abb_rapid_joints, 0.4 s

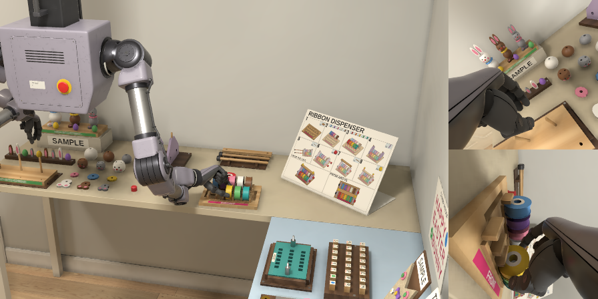R joints -34 17 87 -88 -43 68, 276 -477 858, 12 -84 -53, 97 -1 23, 32, tips 15 13 124, 23 76 126, 5 45 62, -12 43 56, -28 40 51. L joints -33 25 138 9 -67 20, 313 323 975, 0 0 -100, -100 0 0, 20, tips 15 -30 125, 22 -65 126, 5 -64 125, -11 -40 67, -27 -37 59. Torso joints 577. Base. Camera -1583 -865 1849, 90 19 -40, 21 -98 0
T_ROB_R: MoveAbsJ [-34.0,17.0,87.2,-87.6,-43.2,67.5], vmax, fine, tool0;
T_ROB_R: g_MoveTo 32.3;
T_ROB_R: Set_thumb [14.6,13.5,124.4];
T_ROB_R: Set_index [23.1,76.2,125.6];
T_ROB_R: Set_middle [5.0,45.2,62.4];
T_ROB_R: Set_ring [-11.8,43.1,56.0];
T_ROB_R: Set_little [-27.7,40.0,51.3];
T_ROB_L: MoveAbsJ [-33.0,24.9,138.2,9.0,-66.7,20.0], vmax, fine, tool0;
T_ROB_L: g_MoveTo 20.0;
T_ROB_L: Set_thumb [15.2,-29.5,124.6];
T_ROB_L: Set_index [22.0,-64.6,125.6];
T_ROB_L: Set_middle [5.0,-64.4,125.2];
T_ROB_L: Set_ring [-11.3,-39.9,66.5];
T_ROB_L: Set_little [-27.0,-37.4,59.4];
Set_torso [577.4];
Set_base [0.0,0.0,0.0];

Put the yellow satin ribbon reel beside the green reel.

T_ROB_R: g_MoveTo 34.5;
T_ROB_R: Set_thumb [15.4,12.2,124.4];
T_ROB_R: Set_index [23.2,78.3,125.8];
T_ROB_R: Set_middle [5.0,44.8,62.7];
T_ROB_R: Set_ring [-11.7,43.2,56.0];
T_ROB_R: Set_little [-27.5,40.0,51.3];
T_ROB_L: g_MoveTo 20.2;
T_ROB_L: Set_thumb [15.3,-29.4,124.6];
T_ROB_L: Set_index [22.1,-64.0,125.8];
T_ROB_L: Set_middle [5.0,-64.0,125.4];
T_ROB_L: Set_ring [-11.3,-40.7,66.1];
T_ROB_L: Set_little [-26.7,-37.5,59.3];
Set_base [-0.1,-0.1,0.0];
